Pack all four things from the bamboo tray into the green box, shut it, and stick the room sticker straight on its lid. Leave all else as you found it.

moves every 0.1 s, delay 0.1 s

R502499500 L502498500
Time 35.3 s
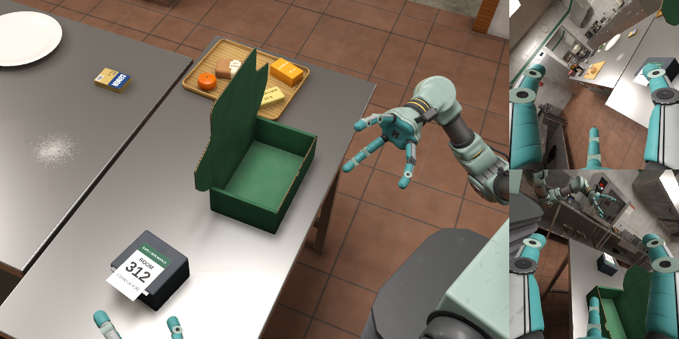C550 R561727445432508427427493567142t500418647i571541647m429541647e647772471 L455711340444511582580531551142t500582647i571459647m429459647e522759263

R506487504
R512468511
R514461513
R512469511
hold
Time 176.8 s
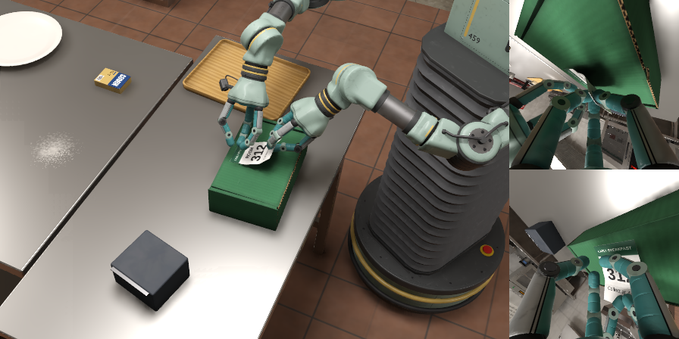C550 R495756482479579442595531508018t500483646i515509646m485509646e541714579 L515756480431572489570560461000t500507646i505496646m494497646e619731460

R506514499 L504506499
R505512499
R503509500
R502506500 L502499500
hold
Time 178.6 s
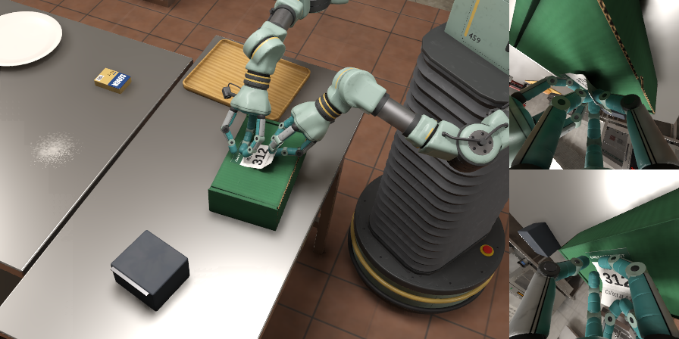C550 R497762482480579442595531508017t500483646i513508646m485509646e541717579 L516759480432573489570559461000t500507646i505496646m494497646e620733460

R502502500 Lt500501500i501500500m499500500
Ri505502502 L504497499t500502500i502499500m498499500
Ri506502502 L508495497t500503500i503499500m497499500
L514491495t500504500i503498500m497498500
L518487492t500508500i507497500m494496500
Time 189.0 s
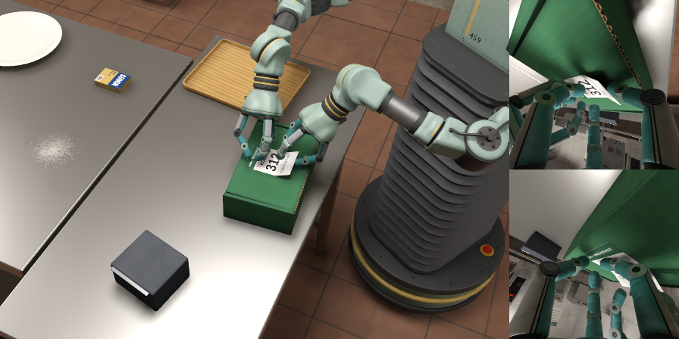C550 R505762479487575435598500481018t500483646i512512646m485509646e541722581 L524760477445583488579546461035t500530646i521489646m480488647e621728457

R496513501i531505506 L505503498494500482500e481467523
R496513501i533501506 L507501497496500486500t500497501e489473515
R496513501i534500506 L507500497497500491500t500494500
R496513501i534499506 L508500496t500493500
R496513502i534498506 L509500497t500495500
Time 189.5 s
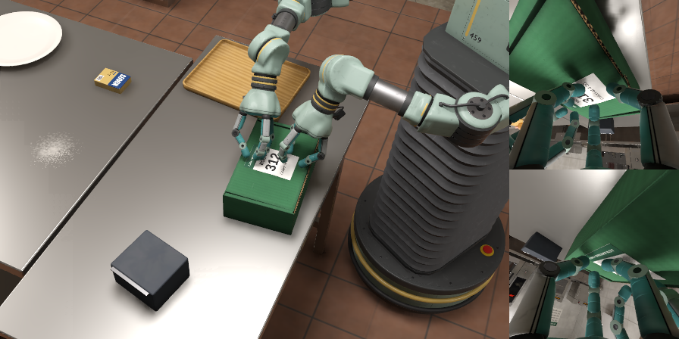C550 R504762479488575435598499481019t500483646i512515646m485509646e541722581 L526761477463591482587527458034t500528647i521489646m479488647e614716464

R496514502i534497505 L507500497
Ri535496505
Ri535495505
Ri535493505
Ri535492505
Ri535491505
Ri536490504
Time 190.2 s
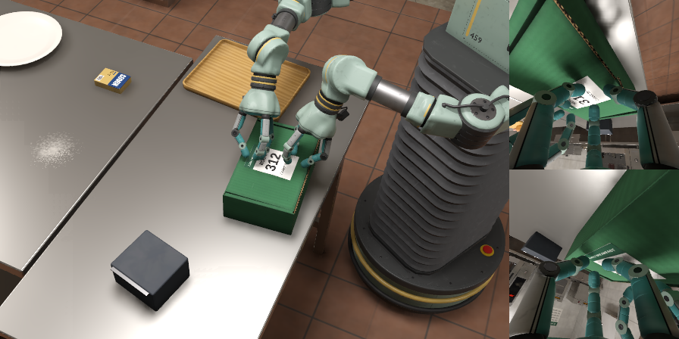C550 R504762479488575434598499481019t500483646i513514647m485509646e541722581 L529761476464591482587526458031t500524647i521489646m479488647e615716463

Ri536489504
Ri535491504 L499501500
Ri535490504 L497501500
Ri535490504
Ri535489504
Ri535488503
Ri535487503
R495515503i535487503
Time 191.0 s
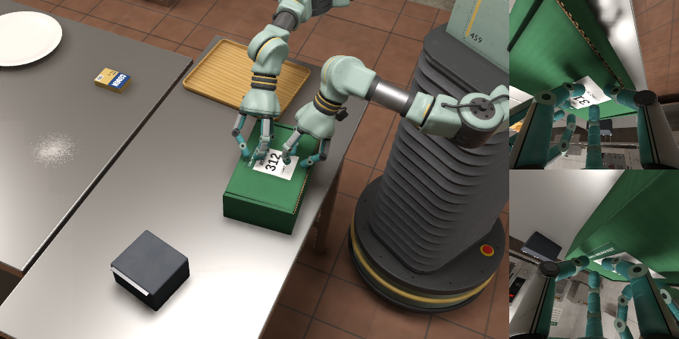C550 R504762479488575434598498481019t500483646i513513647m485509646e541722581 L528762476464591482587526458031t500524647i521489646m479488647e615716463

Ri535486503
R496514503i535485503 L500498500t500506500i505497500m495497500
R499510502i536484502 L503492499t500514500i512492500m488493500
R505508500i536484502 L506484495500500501500i511493500
R515508497i536488502 L511473486501500504500m492495500
R525509495 L515464475503500508500
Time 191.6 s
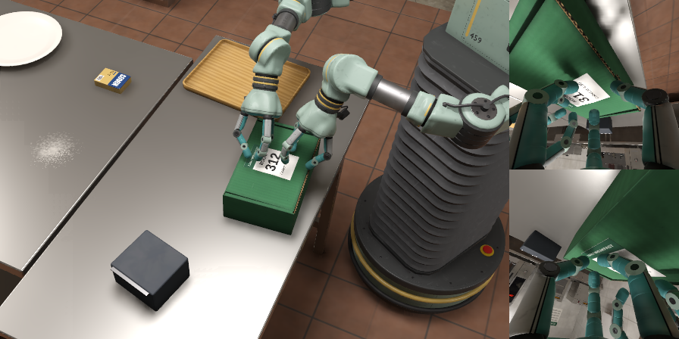C550 R505762478488575435598499481018t500483646i516503646m485509646e541722581 L529759475464591482587526458055t500537647i531482647m469483647e615715462

R533510493i534493502 L518460462504500513500
R538510492i533500503 L519460453506500516500
R542510491i531509506 L520461446506500519500
R542509491i530515507 L520462444507500520500
R541509494i529518508 L519462442506500520500
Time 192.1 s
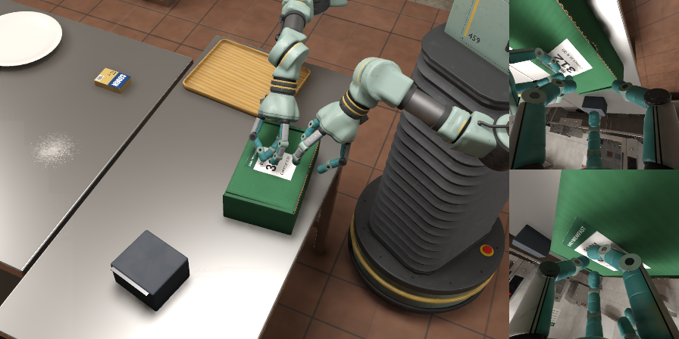C550 R517762475485575435598502480024t500483646i521486642m485509646e541722582 L535744459446583488579546460059t500538647i533481646m467481647e631714443

R536509501i529521508 L518464444506500520500
R527510513i527523508 L515469452505500517500
R514510522i526525509 L512476463504500513500
R495509525i525525508 L508484478503500508500
R477508524i527524508 L504491489
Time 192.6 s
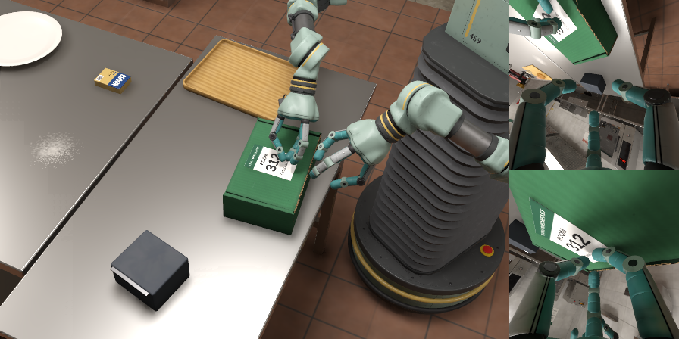C550 R525762478486575435598502481019t500483646i519498646m485509646e540722586 L540733441430571493568564464059t500538647i533481646m467481647e644719432

R463507522i528520507
R455507521i528517505
R451508521i528510504
R451508517i524504503
R456508506i522498503
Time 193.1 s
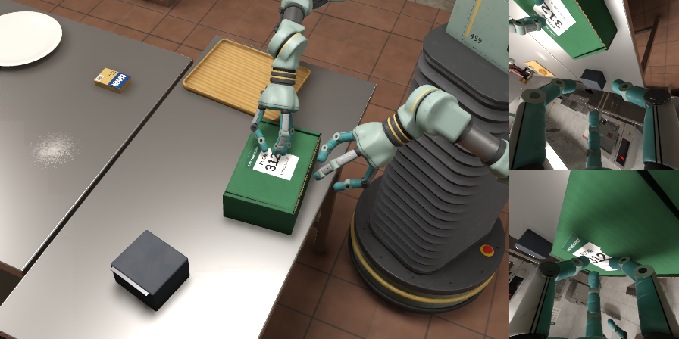C550 R513761483488575435598499481027t500483646i518525649m485509646e540722589 L540732440429570494567565465059t500538647i533481646m467481647e645719432

R463508493i521493504
R471508479i520488504
R480509470i518485503
R493510466i517485503
R506510467i516485502
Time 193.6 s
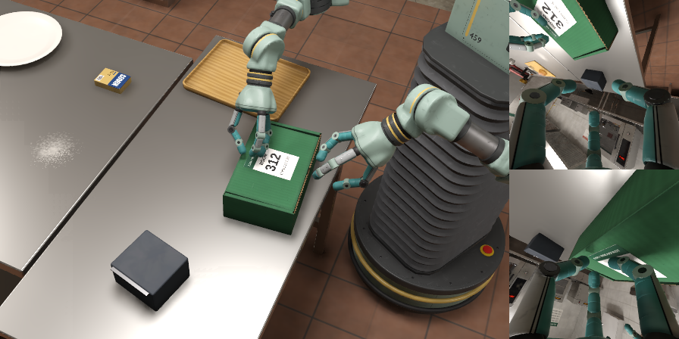C550 R501761479489575435598498481025t500483646i519520649m485509646e541721581 L540732441429570494567565465059t500538647i533481646m467481647e645719432

R521511471i514488502
R533511476i515489502
R543510480
R548509481i515503505
R551508483i515511507e502504496
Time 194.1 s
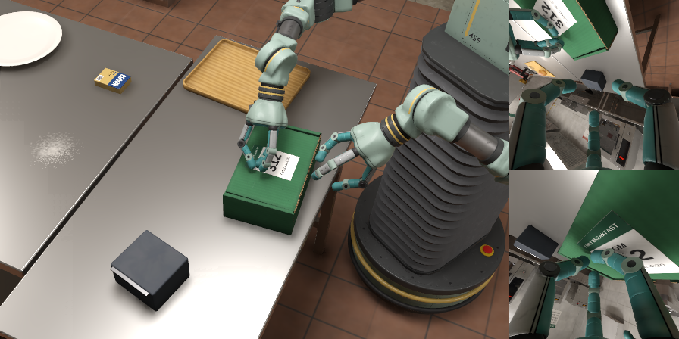C550 R509762470487575436598501480019t500483646i517492643m485509646e542721573 L540732440429570494567565465059t500538647i533481646m467481647e645719432

R548507485i516515508
R536506489i517516508
R522506494i518518508
Ri519518507
Ri519518507
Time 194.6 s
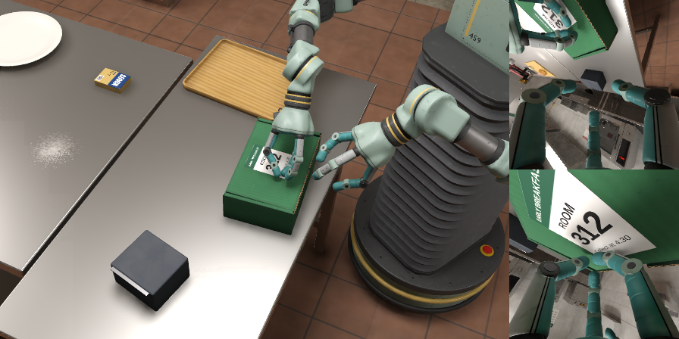C550 R522763465486575435598501480017t500483646i515498645m485509646e543721572 L540732440429570494567565465059t500538647i533481646m467481647e645719432

Ri519518507
R504506500i520518507
Ri521516507
Ri521517506
Ri520517506 L502499501
